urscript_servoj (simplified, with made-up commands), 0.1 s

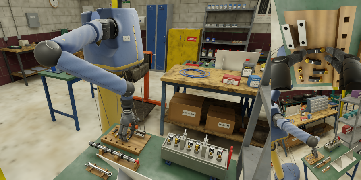R joints 82 68 -121 122 -57 -23 -139, 479 -423 22, 0 0 -100, 12 -99 0, 60, tips 0 -42 177, 15 41 178, -15 41 178. Torso joints 888. Camera 1124 -1098 763, -59 70 -41, 77 64 -2
servoj([1.4236, 1.1836, -2.1202, 2.1275, -0.9905, -0.3993, -2.4199])
rq_move(154)
set_thumb([0.000, -0.042, 0.177])
set_index([0.015, 0.041, 0.178])
set_middle([-0.015, 0.041, 0.178])
set_torso([0.888])

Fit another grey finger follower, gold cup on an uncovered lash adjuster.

servoj([1.4210, 1.1846, -2.1204, 2.1237, -0.9839, -0.3955, -2.4261])
rq_move(171)
set_thumb([0.000, -0.037, 0.176])
set_index([0.015, 0.036, 0.178])
set_middle([-0.015, 0.035, 0.178])
